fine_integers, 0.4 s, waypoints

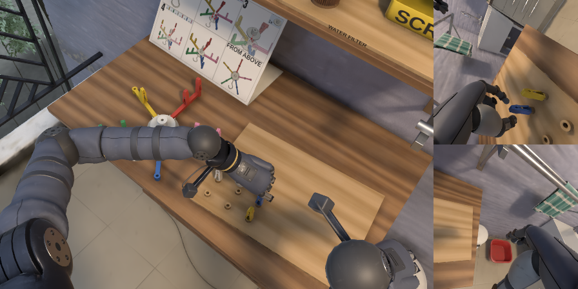R 561 28 282, 0 0 -100, 100 0 0, 96, tips 15 -12 123, 21 106 124, 4 106 125, -13 107 122, -28 104 102. L 538 323 85, 41 17 -90, -51 86 -7, 6, tips 21 -37 125, 21 -79 126, 5 -37 72, -10 -40 66, -21 -39 60. Camera 226 -43 957, 26 49 -83, 91 -40 4
56126,2849,28217,-22221,-22206,3,9600,1495,-1202,12307,2111,10563,12425,395,10631,12533,-1254,10666,12163,-2815,10435,10223,53809,32291,8503,-7299,25861,760,585,2058,-3688,12467,2075,-7872,12581,506,-3674,7178,-999,-4018,6584,-2105,-3924,5961

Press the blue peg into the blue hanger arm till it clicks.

56105,2886,28214,-22220,-22209,2,9600,1492,-1201,12307,2112,10562,12425,393,10631,12533,-1256,10666,12164,-2816,10434,10224,53852,32325,5338,-7307,25820,657,580,2129,-3639,12506,2078,-7865,12584,495,-3652,7201,-1012,-3944,6646,-2075,-3921,5960
